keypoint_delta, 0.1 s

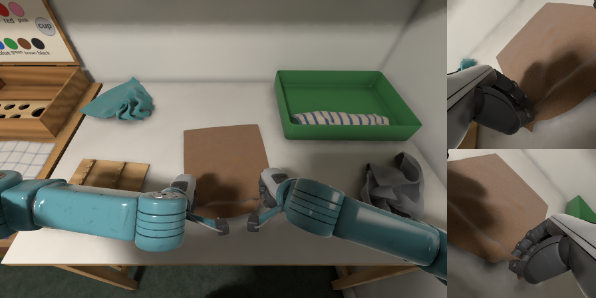R 107 493 231, 0 100 -1, -9 1 100, 1, tips 17 41 123, 22 57 125, 4 56 124. L -80 493 215, 0 100 -1, 8 -1 -100, 0, tips 18 -41 123, 23 -56 125, 4 -54 123. Base. Head 0 52. Camera 519, 0 78 62, 100 0 0

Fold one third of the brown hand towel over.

R499488507501499499501500490t501520491i498485494m500495498 L499489508502499493502501493t501480491i497515493m500503498 B500500500
